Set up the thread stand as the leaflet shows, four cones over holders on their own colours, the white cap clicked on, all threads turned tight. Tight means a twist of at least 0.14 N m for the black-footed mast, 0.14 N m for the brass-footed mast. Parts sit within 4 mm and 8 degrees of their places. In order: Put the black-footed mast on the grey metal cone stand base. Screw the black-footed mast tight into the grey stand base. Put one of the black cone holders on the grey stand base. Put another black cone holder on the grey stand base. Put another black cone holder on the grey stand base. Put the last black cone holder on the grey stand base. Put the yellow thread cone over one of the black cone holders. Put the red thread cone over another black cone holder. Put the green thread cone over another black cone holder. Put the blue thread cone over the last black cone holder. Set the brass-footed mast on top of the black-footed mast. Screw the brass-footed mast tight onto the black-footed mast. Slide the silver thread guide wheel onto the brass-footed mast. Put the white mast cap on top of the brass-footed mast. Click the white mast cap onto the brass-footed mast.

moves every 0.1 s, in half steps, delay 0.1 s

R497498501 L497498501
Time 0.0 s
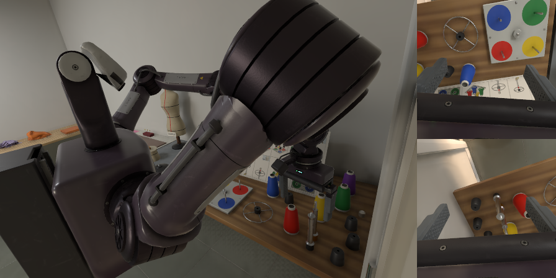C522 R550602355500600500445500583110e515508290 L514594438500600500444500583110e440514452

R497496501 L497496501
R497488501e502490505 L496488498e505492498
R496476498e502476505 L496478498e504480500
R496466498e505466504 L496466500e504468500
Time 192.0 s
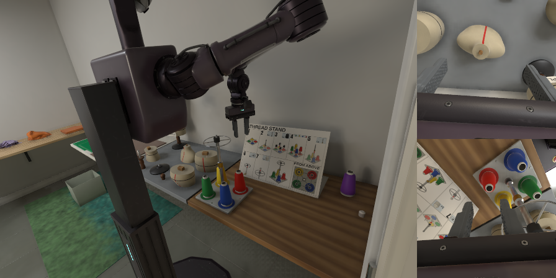C522 R528584447498600505403499475037e557488383 L434594569500600500428500569110e373501535

R595566456507560499500e497574412
R595570456507562499500e489578424
R595574456508564497500e484568435
R595574456509566495500
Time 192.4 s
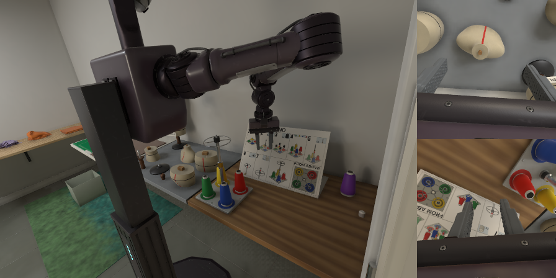C522 R549599438502599511402499520037e556503363 L434594569500600500428500569110e373501535

R593576457509566495500
R592576459509566495500
R592574459507566494500
R595574458506566492500
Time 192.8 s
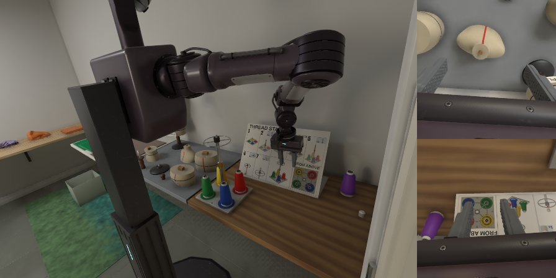C522 R570616428511598513424500565037e553511354 L434594569500600500428500569110e373501535

R595572458506564492500
R597568457506562492500
R598562455503560493500
R601556454503558493500
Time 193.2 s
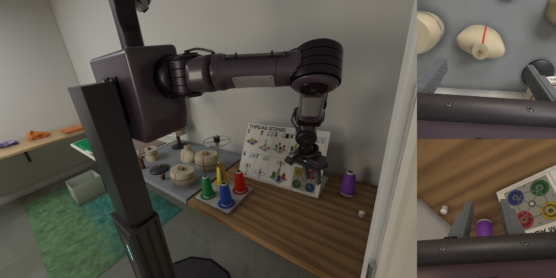C522 R591632418522597508463500593037e554515357 L434594569500600500428500569110e373501535

R603548453503554493500e512538541
R604544451502550492500e512544550
R602542451501544494500e513544563
R597538457501538494500e507554570
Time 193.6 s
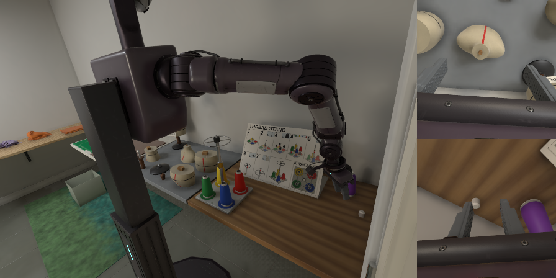C522 R614643407528596499503500600037e557523366 L434594569500600500428500569110e373501535

R570538468500528496500e499560564
R537540482499518497500
R514524493499510497500
hold
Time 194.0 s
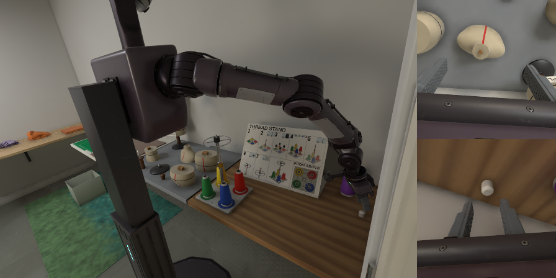C522 R628652401530595493522500598037e557534379 L435594569500600500428500569110e373501535

hold
hold
hold
hold
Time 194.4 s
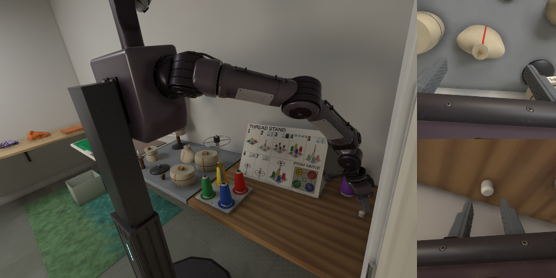C522 R628652401530595493523500597037e557535380 L434594569500600500428500569110e373501535

R497498503
R497498503
hold
hold
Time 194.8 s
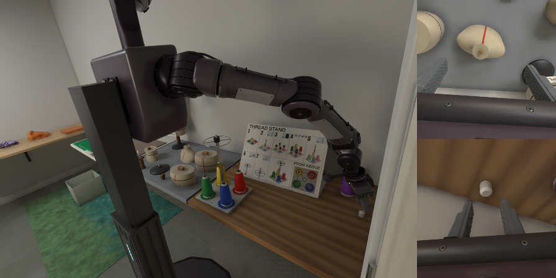C522 R628652401530595493522500597037e557535380 L434594569500600500428500569110e373501535

hold
R496518498
R496538500
R496542500
R497536501
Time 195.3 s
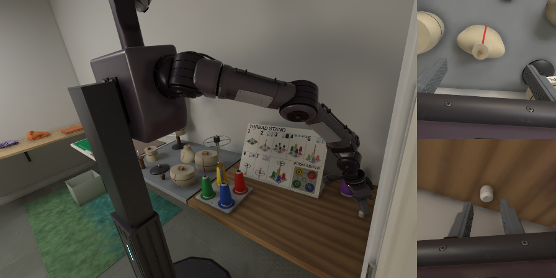C522 R628658401530595493522500597037e555541385 L434594569500600500428500569110e373501535

R498522499
hold
hold
R496496498500500500462
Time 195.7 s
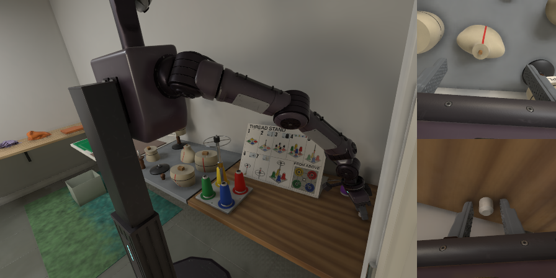C522 R628662401530595493522500597037e554545388 L434594569500600500428500569110e373501535

hold
hold
hold
hold
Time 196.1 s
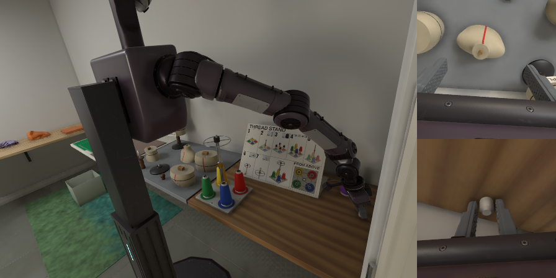C522 R628662401530595493522500597019e554545388 L434594569500600500428500569110e373501535

hold
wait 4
R497498497
hold
hold
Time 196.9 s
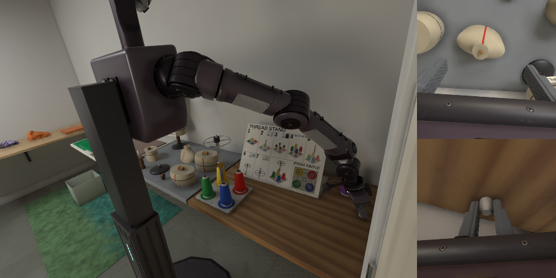C522 R628662401530595493522500597019e554545388 L434594569500600500428500569110e373501535

hold
R496484498
R493470501500498500500
R476464509501490498500
R450464521502480501500
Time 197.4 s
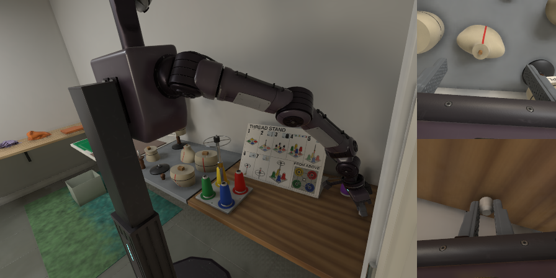C522 R628659401530595493522500598019e555541385 L434594569500600500428500569110e373501535

R420468535502468501500
R398472549500458500500
R385474557500450500500
R384476559500444500500
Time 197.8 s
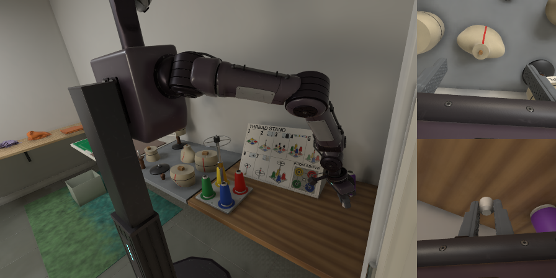C522 R612652409531595500499500600019e556531370 L434594569500600500428500569110e373501535

R384476559500438500500
R384472559501434503500
R386468555501432503500e496480480
R385464553500430500500e498480486
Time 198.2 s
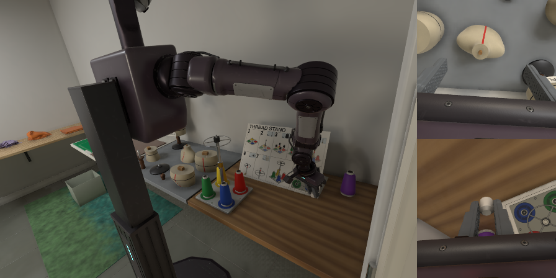C522 R587647422528595514455500589019e554525361 L434594569500600500428500569110e373501535

R390454552500430500500
R393448550500428500500
R400438549502426501500
R405430544500426500500
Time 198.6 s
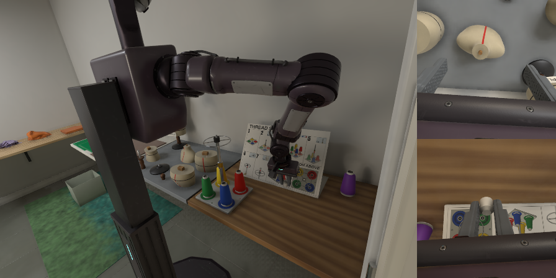C522 R563637433517595526416501554019e553521357 L434594569500600500428500569110e373501535

R412420538500426500500
R418412535499426502500
R422404530499426502500
R427400528500428500500e513474519
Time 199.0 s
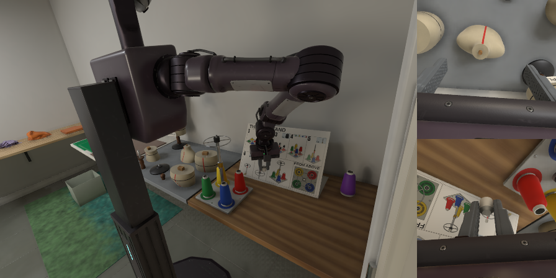C522 R543620442500595531400500500019e553518355 L434594569500600500428500569110e373501535

R433396526500430500500
R435394525499432502500
R434394524497434501500
R431396525498436499500e526456567
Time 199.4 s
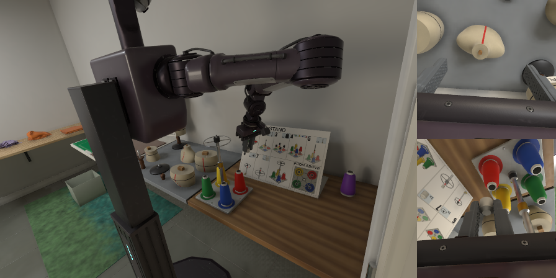C522 R528597448484595527414501448019e555512359 L434594569500600500428500569110e373501535

R422404530500442500500e522448581
R413416535499446502500e520450595
R411446536499456502500e511460604
R419478533499464502500
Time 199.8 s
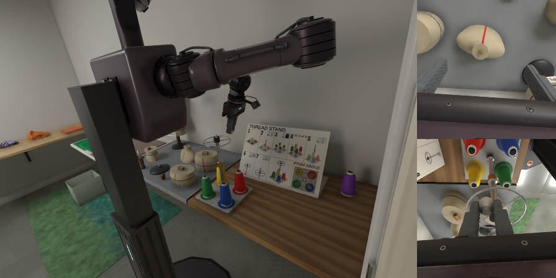C522 R512577455475595517446501416019e560502376 L434594569500600500428500569110e374501535

R443508522501474503500
R468526512502484501500
R487522500502492501500
R497508497
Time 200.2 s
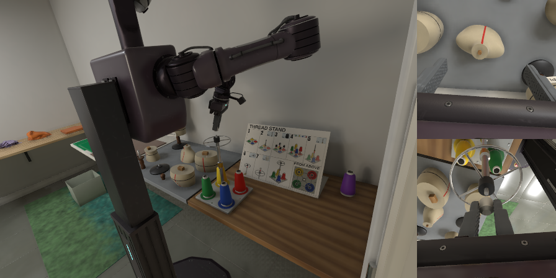C522 R498577461471595511464500407019e561500393 L434594570500600500428500569110e373501535

hold
hold
hold
hold
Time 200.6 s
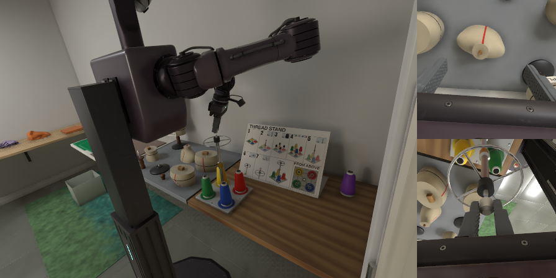C522 R498578461471595511465500406019e561500393 L434594569500600500428500569110e373501535

hold
R502500496
hold
R502500496
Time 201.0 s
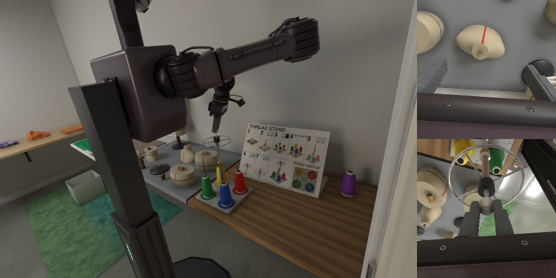C522 R498578461471595511465500406019e561501393 L434594570500600500428500569110e373501535

hold
hold
R500504496
R500510496
R500512496
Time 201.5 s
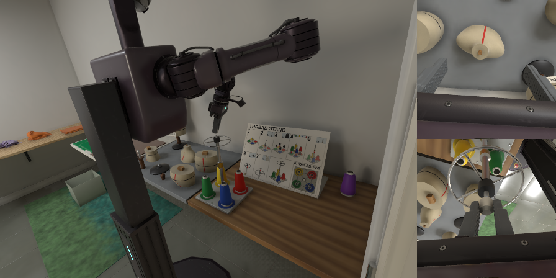C522 R498579461471595511465500406019e561501393 L434594570500600500428500569110e373501535

R500510496
R499510497
R499510497
hold
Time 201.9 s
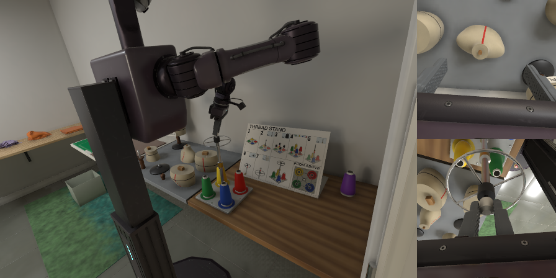C522 R498582461471595511465500406019e561503394 L434594570500600500428500569110e373501535

R500502496
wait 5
R500498496
hold
hold
R502506496
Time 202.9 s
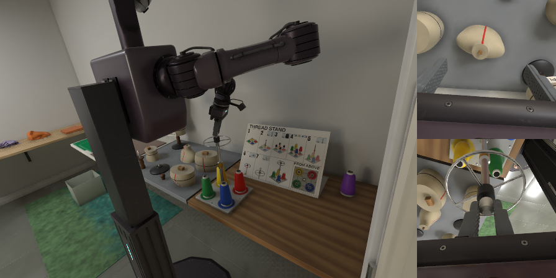C522 R498582460471595511465500406019e561503393 L434594570500600500428500569110e373501535

R500510496500500500510
R499508497
hold
hold
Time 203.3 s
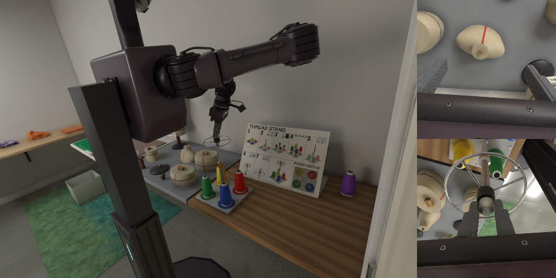C522 R498584461471595511465500406028e561503394 L434594570500600500428500569110e373501535

R500498496499500497500
R502488496493500481500
R502478496489500466500e478438585
R498476499487500461500e459410602
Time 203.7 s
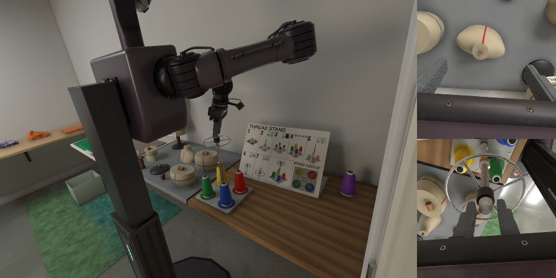C522 R499582460483598507465501406029e559497403 L434594569500600500428500569110e373501535

R499478497487500465471e450410589
R502486496492500479500e463442551
Re485482517
hold
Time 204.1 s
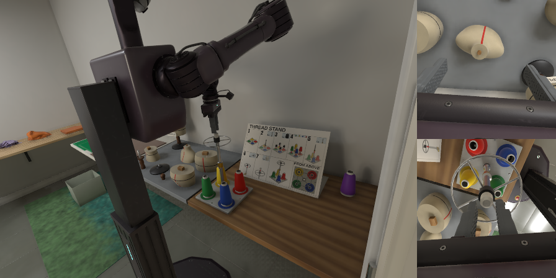C522 R498579461500600501465501406018e552484415 L433594570500600500427500569110e373501535

hold
R501498498500500500500
R498500499
R496508498
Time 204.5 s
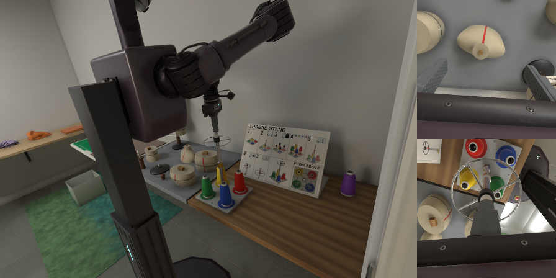C522 R499579460500600501465501406000e552484415 L435594569500600500428500569110e374501535

R497516497
R500518496
R503520495
R503524495
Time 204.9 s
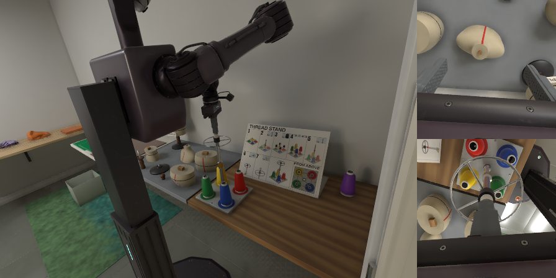C522 R499581461500600501465501406000e552486416 L434594569500600500428500569110e373501535

R503526495
R503530495
hold
hold
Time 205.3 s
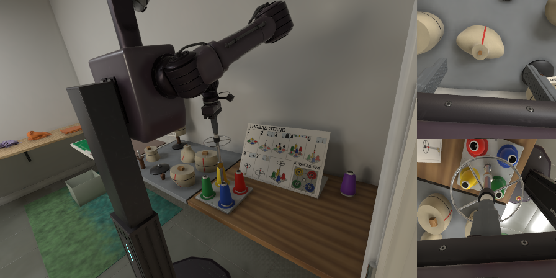C522 R499581461501600501465501406000e552486416 L434594569500600500428500569110e374501535

R501528494
R501508494
R502490492
R501486494
R498488495
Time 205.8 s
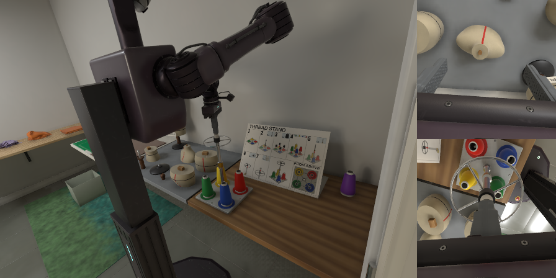C522 R499580460500600500465500406000e552486415 L434594570500600500428500569110e374501535

hold
hold
R499494497e496488498
R503486499500500500540e494478493
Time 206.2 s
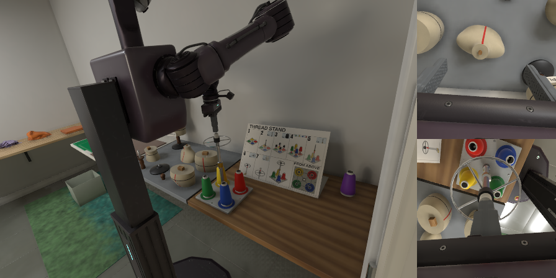C522 R499579460500600500465501406000e552484415 L434594569500600500428500569110e373501535

R513472495500500500540e497474479
R528462491500500500540e498466457
R560472484500500500540e505472436
R591492480500500500540e516496423
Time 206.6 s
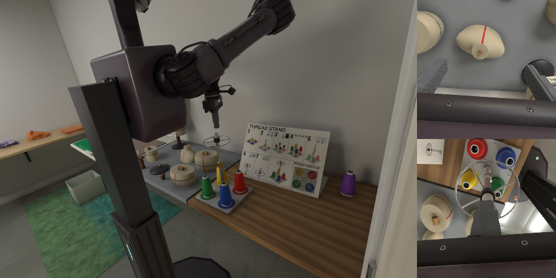C522 R502573460500600500465500406000e551479410 L434594570500600500428500569110e373501535

R609508478500500500540e521516422
R617516475500500500534e519526425
R619516476e515526434
R612516477e509522447
